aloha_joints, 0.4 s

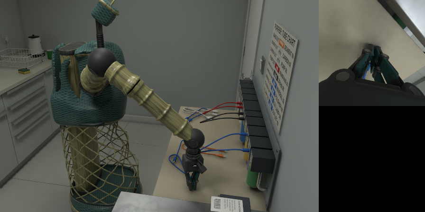R joints 145 51 -5 93 -51 -49 69, 667 -664 851, 0 0 -100, -94 -35 0, 5. Torso joints 585. Base. Camera 683 -1682 1688, -14 90 -41, 99 16 0
[2.529, 0.892, -0.079, 1.621, -0.892, -0.862, 1.208, 0.04, 0.585, 0.000, 0.000, 0.000]

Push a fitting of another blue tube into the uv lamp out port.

[2.553, 0.897, -0.055, 1.617, -0.904, -0.907, 1.112, 0.00, 0.584, 0.000, 0.000, 0.000]
